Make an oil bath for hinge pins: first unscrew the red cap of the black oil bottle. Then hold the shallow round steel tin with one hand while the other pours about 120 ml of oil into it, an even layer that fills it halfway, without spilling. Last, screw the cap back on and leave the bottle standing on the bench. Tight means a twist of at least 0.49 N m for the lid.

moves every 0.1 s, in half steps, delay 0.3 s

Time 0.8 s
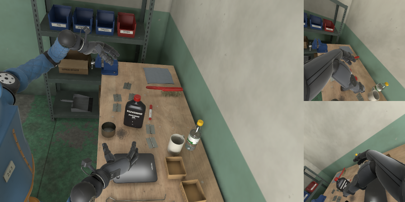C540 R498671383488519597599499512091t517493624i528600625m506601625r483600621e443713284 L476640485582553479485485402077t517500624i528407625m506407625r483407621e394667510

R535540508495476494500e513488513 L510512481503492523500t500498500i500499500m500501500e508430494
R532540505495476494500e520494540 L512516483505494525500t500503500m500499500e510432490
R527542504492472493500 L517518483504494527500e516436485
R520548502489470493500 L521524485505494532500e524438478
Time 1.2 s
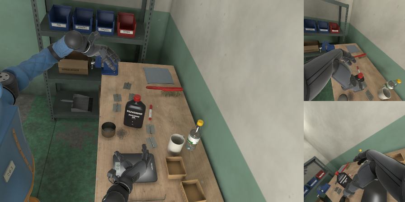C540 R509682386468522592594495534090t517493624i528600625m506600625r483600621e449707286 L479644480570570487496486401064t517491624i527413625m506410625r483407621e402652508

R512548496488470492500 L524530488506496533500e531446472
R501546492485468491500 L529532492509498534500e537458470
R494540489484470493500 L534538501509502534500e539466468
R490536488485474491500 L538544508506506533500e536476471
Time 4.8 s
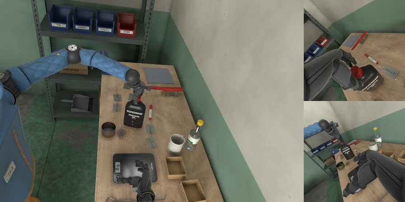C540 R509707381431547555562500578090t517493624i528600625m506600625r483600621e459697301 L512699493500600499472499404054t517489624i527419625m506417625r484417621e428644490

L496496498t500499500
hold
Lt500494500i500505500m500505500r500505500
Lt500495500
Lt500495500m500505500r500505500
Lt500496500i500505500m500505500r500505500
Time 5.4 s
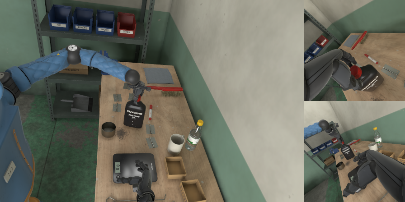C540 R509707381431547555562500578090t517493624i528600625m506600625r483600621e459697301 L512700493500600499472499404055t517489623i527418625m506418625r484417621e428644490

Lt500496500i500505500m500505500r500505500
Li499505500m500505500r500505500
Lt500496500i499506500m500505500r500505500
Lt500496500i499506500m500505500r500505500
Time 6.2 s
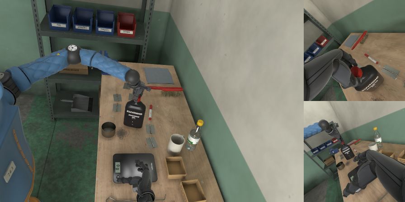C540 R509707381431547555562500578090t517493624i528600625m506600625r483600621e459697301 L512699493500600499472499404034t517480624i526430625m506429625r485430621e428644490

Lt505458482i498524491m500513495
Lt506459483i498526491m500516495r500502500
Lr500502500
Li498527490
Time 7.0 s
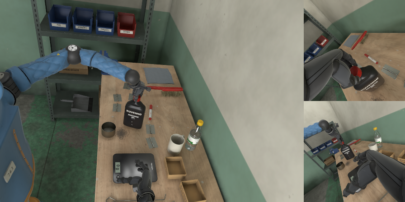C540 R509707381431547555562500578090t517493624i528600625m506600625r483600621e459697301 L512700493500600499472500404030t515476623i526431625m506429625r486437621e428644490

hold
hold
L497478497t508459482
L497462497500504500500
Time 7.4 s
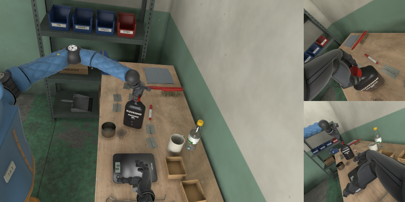C540 R509707381431547555562500578090t517493624i528600625m506600625r483600621e459697301 L512699493500600499472499404030t515476623i526431625m506429625r486437621e427644490

L497454493500520500500
L494454487500536500500
L493454475500550500500
L487460462500558500500e463488525
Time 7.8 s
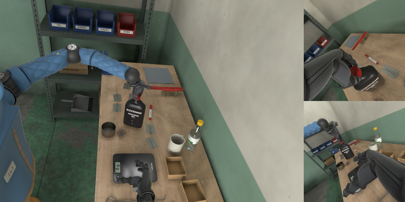C540 R509707381431547555562500578090t517493624i528600625m506600625r483600621e459697301 L512696493500600499470499404030t515476623i526431625m506429625r486437621e427643490

L485472450500562500500t509460483m500517494e465492523
L485482443500566500500e471502521
L484488439500566500500e474506519
L484492439499566498500e477508516
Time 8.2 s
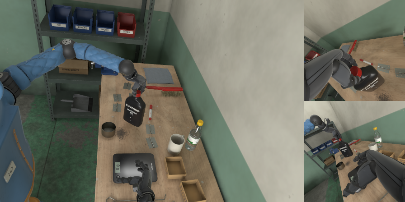C540 R509707381431547555562500578090t517493624i528600625m506600625r483600621e459696301 L510687487500600500434500425030t515476623i526431625m506429625r486437621e418639497

L484492439497566500500e484512513
L482492440498566501500e489510509
L482492440500566500500e494506505
L484492439500564500500
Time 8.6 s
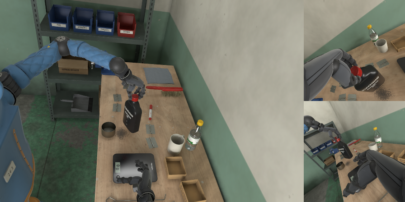C540 R509707381431547555562500578090t517493624i528600625m506600625r483600621e459697301 L507686474500600500405500468030t518477623i526431625m506429625r486437621e412641501

L484492439498566501500
L484494439498566501500
L484492439499566498500
L484492439499566498500
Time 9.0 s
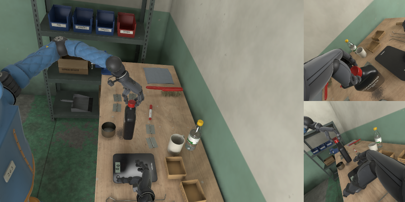C540 R509707381431547555562500578090t517493624i528600625m506600625r483600621e459696301 L503685461499600500402499518030t518477623i526431625m506430625r486437621e411643502

L482492440500566500500e535506479
L482492440500566500500e543504473
L484492439500566500500e544506469
L484494439500566500500
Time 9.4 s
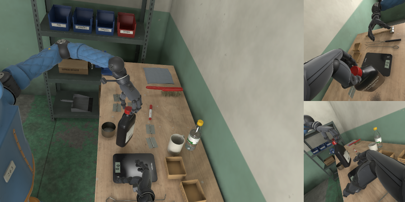C540 R509707381431547555562500578090t517493624i528600625m506600625r483600621e459696301 L501685449500600500419500559030t518477623i526431625m506430625r486437621e414645501

L482492440500566500500
L482492440500566500500
L482494440500566500500
L482494440500566500500e558502438
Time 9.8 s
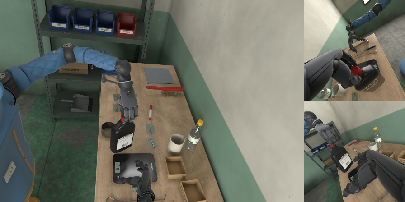C540 R509707381431547555562500578090t517493624i528600625m506600625r483600621e459697301 L497684434500600500465500594030t518477623i526431625m506430625r486437621e426647492

L483492441500564500500e554496433
L485492443500562500500e549496430
L484494446500558500500
L485494453502552499500
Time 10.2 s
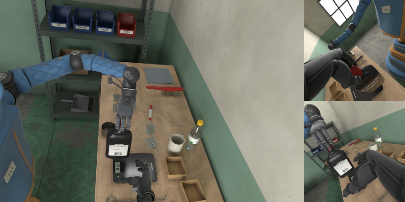C540 R509707381431547555562500578090t517493624i528600625m506600625r483600621e459697301 L493683421500600500516500599030t518477623i526431625m506430625r486437621e437648480

L486496460502544499500t505459482
L489494465500536500500
L490494472501530502500
L491494479502524499500
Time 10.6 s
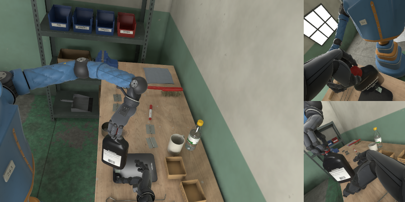C540 R509707381431547555562500578090t517493624i528600625m506600625r483600621e459696301 L491683410500600500556500583030t518477623i526431625m506430625r486437621e445648466

L493494488502514499500
hold
hold
hold
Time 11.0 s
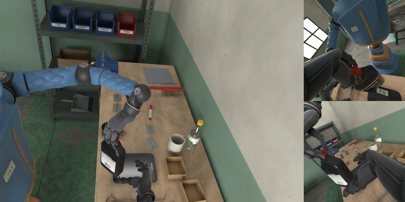C540 R509707380431547555562500578090t517493624i528600625m506600625r483600621e459696301 L489683404500600500572500569030t516476623i526431625m506429625r486437621e448648459

hold
L497496500
hold
L496496501
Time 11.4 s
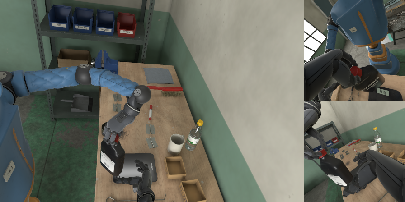C540 R509707381431547555562500578090t517493624i528600625m506600625r483600621e459696301 L489683404500600501573500569030t516476623i526431625m506429625r486437621e448648459

L496496501
hold
hold
R490500516i500498500m500499500r500499500
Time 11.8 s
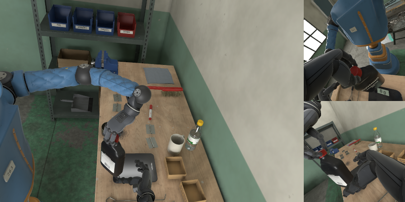C540 R509707381431547555562500578090t517493624i528600625m506600625r483600621e459696301 L489683405500600501572499569030t516476623i526431625m506429625r486437621e448648459

R479506535500502500500t500504500i499494500m500495500r500495500
R469508548
R460508553500502500500t500504500m500495500r500495500
R455504552t500503499
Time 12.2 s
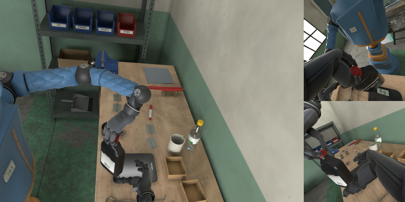C540 R508708383431547555562500578089t517493624i528599625m506600625r483600621e458697302 L489683404500600501572499569030t516476623i526431625m506429625r486437621e448648459

R453502546t500505501i500496501m500498500
R455498539t500501500i500500501
R460496530i500501500
R468498524
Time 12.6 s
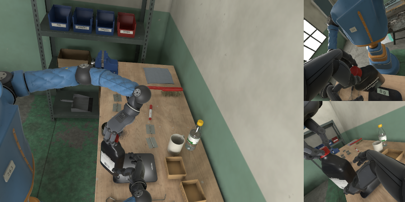C540 R501710393432547556563500577080t517498624i528594625m506595625r483594621e456701304 L489683405500600501572500569030t516476623i526431625m506429625r486437621e448648459

R474498519
R485496510
Lt508459483
hold
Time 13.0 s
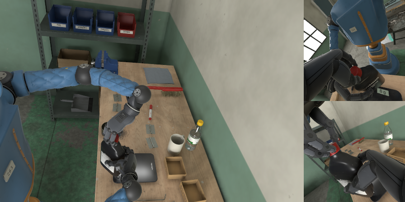C540 R492710401432547556563500577078t517499624i528594625m506594625r483594621e453706305 L489683405500600501572499569030t516476623i526431625m506429625r486437621e448648459

hold
R496498498i500499500m500499500r500499500
Rt500504500i500495500m500495500r500495500
hold
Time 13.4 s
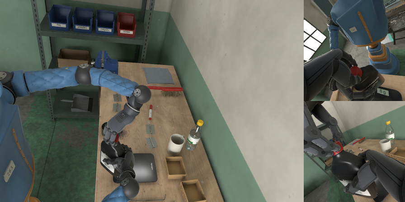C540 R491710402432547556563500577078t517499624i528594625m506594625r483594621e453706305 L489683405500600501572499569030t518477623i526431625m506430625r486437621e448648459

Ri500495500m500495500r500495500
Rt500503500i500495500m500495500r500495500
Rt500503500i500495500m500495500r500495500
Rt500503500i500495500m500495500r500495500
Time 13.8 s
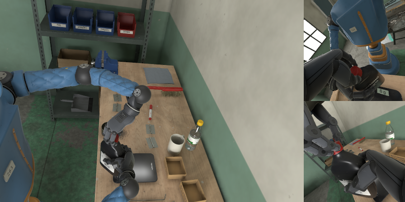C540 R491710402432547556563500577072t517502624i528590625m506590625r484590621e453706305 L489683405500600501572499569030t518477623i526431625m506430625r486437621e448648459

Rt499503500i500495500m500495500r500495500
Rt499503500i500495500m500495500r500495500
Rt500503500i500495500m500495500r500495500
Rt500503500i500501500m500501500r500495500 Lt505459482
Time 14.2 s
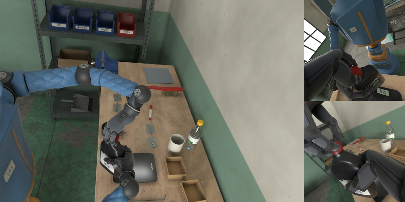C540 R491710402432547556563500577063t517505624i527585625m506585625r484585621e453706305 L489683405500600501572499569030t518477623i526431625m506430625r486437621e448648459

Rt500503500m500502500r500495500
Rt500504500m500502500r500499500
hold
Rt501510499i500494499m500496499r500498500 L497496500
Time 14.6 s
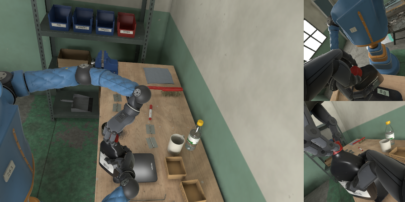C540 R491710402432547556563500577056t517509624i527582625m506581625r485579621e453706305 L489683405500600500572500569030t518476623i526431625m506429625r486437621e448648459

Rt502527495i499484498m500491498r500496499
Rt504542488i498475495m500487497r500494499
Rt504543487i498475495m500487497r501493499
Rt504545486i498472495m500484497
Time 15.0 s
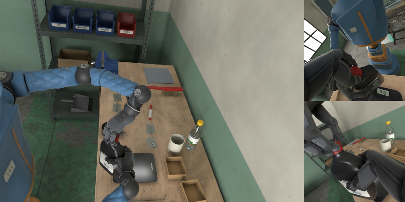C540 R491710402432547556563500577053t517512624i527582624m506582624r484580621e453706305 L489683405500600500572500569030t517476623i526431625m506429625r486437621e448648459

Ri498472494
hold
Rt505545485
R496498498500506500500 L497496500500492500500
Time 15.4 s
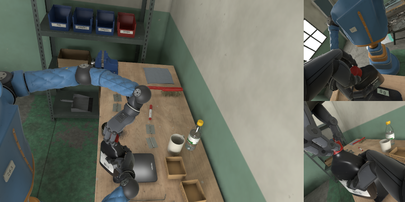C540 R491710402432547556563500577050t516514624i527581625m506581624r484580621e453706305 L489683405500600501572500569030t517476623i526431625m506429625r486437621e448648459

R496498498500510500500 L497496500500480500500
R495496497500516500500 L494494499499466498500e488498533
R495496497500522500500 L494494499500454497500
R492498496500528500500e485514466 L496494498500442500500t513460483m500519492
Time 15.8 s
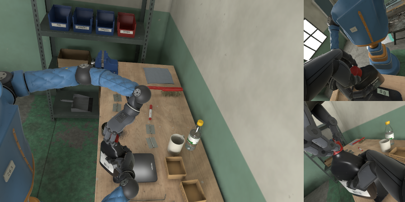C540 R491710402433547557565500576050t516513624i527580625m506580625r484580621e453706305 L489683405500600501571500571030t516476623i526431625m506429625r486437621e448648460

R492496496499532498500 L497490497500432500500
R489498496499536498500 L499492498500422497500t523460483i498523491e462486561
R489500496502540499500t509543486m500482495e486512480 L500494500500412497500e455478562
R489498496502540499500e470530478 L500492500499408498500t525459482
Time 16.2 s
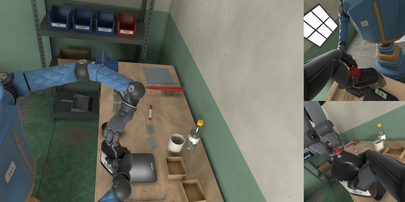C540 R491710402442547567575501566050t514514623i527580625m506581625r484582622e450710299 L488683404499600501545500589028t504475621i525434624m506427625r486437621e444648469

R489496496502540499500 L496492495499410498500t512458482m500516494
R492496496502538499500 L496494495499416498500e463450525
R493496498500534500500t508546485i498474494m500485496 L496494495499424498500t502459483i498527490m500513495e469438510
R494498499501530502500 L496494495499428498500
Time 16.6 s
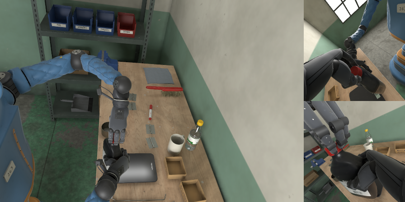C540 R490710402465547581592500540050t515513623i527580625m506580625r484580621e442716292 L489683404499600501476499597029t523477623i526431625m506431624r486437621e433642484

R493496501501530502500 L498494494499428498500
R493498501500530503500 L498496494500426500500
R493498501500532503500e469528538 L499494496500424500500t503459482m500514494e502450465
R493498501500534500500e478518530 L499496496500424497500
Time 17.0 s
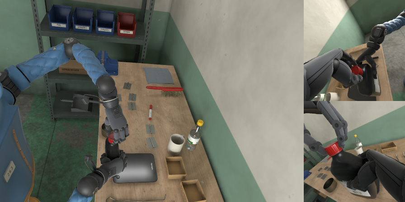C540 R489710401484547587598499519050t516513623i527580625m506580625r484580621e436722294 L488682404499600501431499573029t522477623i526431625m506431624r486437621e428632485

R493498503500534500500e492508525 L499496496500420497500
R493498503500534503500e500502526 L499494496502416499500
R493498503498536501500e501500530 L500496497502416499500
R493498503498536501500e493504542 L500496497502418499500
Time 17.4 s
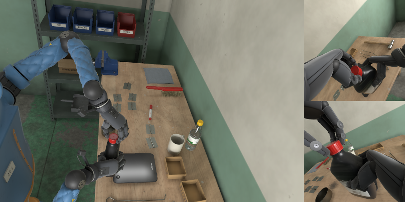C540 R489710401506547588600499494050t516513623i527580625m506580625r484580621e429728301 L489682404499600500403499524029t520477623i526431625m506430624r486437621e428621478

R491498505500534500500e482510551 L500496497500422500500
R492498506500530500500 L497496497500428500500t504460483
R494496505498526501500 L499496498503438500500
R494496505498524501500 L499496498501446502500
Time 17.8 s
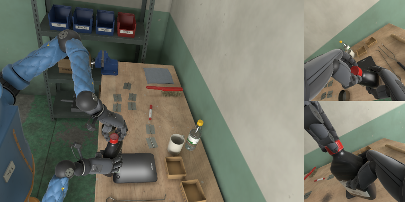C540 R488710402529547583594500467050t517513624i527580625m506580625r485579621e427730308 L489682403500600499408500461030t519477623i526431625m506430624r486437621e432613463

R494498505498520501500e495498535 L497496497500454500500
R494498505498516501500e506494523 L496498498500462500500
R497496503500510500500e507494515 L497494500501476502500
Re505496506 L499486498
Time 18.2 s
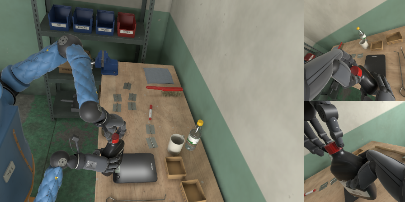C540 R488710402548547574584500446050t517513624i527580625m506580625r485579621e422731319 L490682403500600499440499420030t518476623i526431625m506430624r486437621e437613448

L497486500
hold
hold
hold
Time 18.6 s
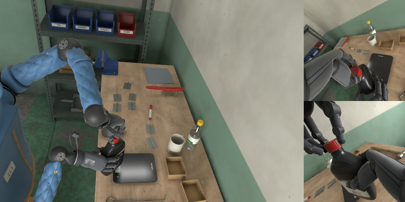C540 R488710402552547571581500441050t517513624i527580625m506580625r485579621e423731321 L490680403500600500452500412030t518476623i526431625m506430624r486437621e437613445

L499480498
L498462501e489484499
L500448516500502500500
L504448533500506500500
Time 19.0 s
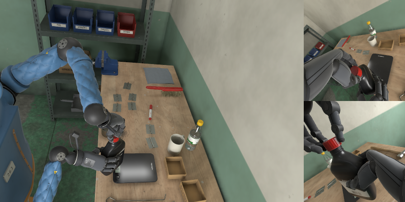C540 R488710402552547571581500441050t517513624i527580625m506580625r485579621e423731321 L490680403500600500452500412030t518476623i526431625m506430624r486437621e437613446

L511468561499510498500
L517492584500512500500
R502494496499498498500 L520514595500512500500e482516574
R504492489497494500500 L519530593500514500500e481522572
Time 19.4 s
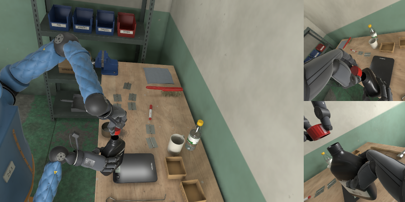C540 R488710402552547571581500441050t517513624i527580625m506580624r485579621e423731321 L491670409500600500449500414030t518476623i526431625m506430624r486437621e433609453

R506490482497492500500 L517544584502514499500e486532568
R508490481497490500500 L516554580502514499500e489538563
R509488480496488498500 L516560577500514500500e488538558
R510486477496488498500 L515562575500514500500e487542554
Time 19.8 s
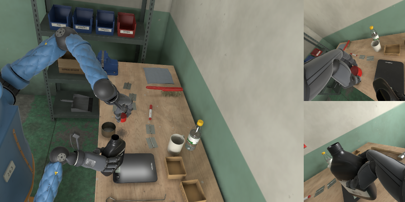C540 R489710402551548572582500443050t517513624i527580625m506580624r485579621e424731319 L495673427500600499442499419030t518476623i526431625m506430624r486437621e429612465

R511486473494486499500 L515562575502514499500
R514488470494484499500t505546485r500493499 L515562575502514499500e487562557
R514486470493484498500 L515562575499514498500
R515486467493484498500 L515562575499514498500e484562547
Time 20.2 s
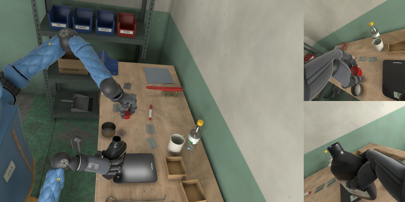C540 R491708398544550574587497450050t517513624i527580625m506580624r485579621e427730313 L500687445499600499433499426030t518476623i526431625m506430624r486437621e426620479

R515484467494482499500 L515560575502514499500e481566544
R516486469494482499500 L515562575502514499500e482558535
R513486471493484498500 L515562575500514500500e486544524
R511486473493486498500 L515562575500514500500e491542518
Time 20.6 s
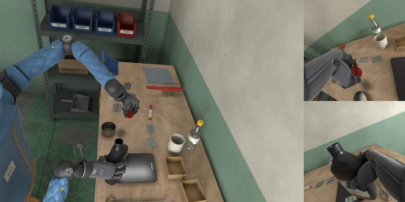C540 R494706390534554577593494463050t517513624i527580625m506580624r485579621e433726300 L504703465499600499424499435030t518476623i526431625m506430624r486437621e421637493

R513488474494486499500 L515566570500514497500t504460483e491550518
R511490476496486501500 L512572562500514497500e496552511
R510490477496488501500 L509574549499514498500
R509490480496490498500 L506574533499512498500
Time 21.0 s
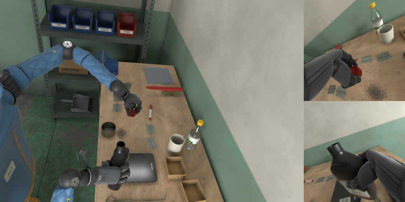C540 R497704385526558577596492474050t517513624i527580625m506580624r485579621e436722294 L508716480499600500418499443030t518476623i526431625m506430624r486437621e419645497

R509490482496492498500 L504568520502510499500
R506490482497492500500 L502560509502508499500
R505492483497492500500 L500552503
R504490486499492498500 L499542498t508460484m500517494e516520487
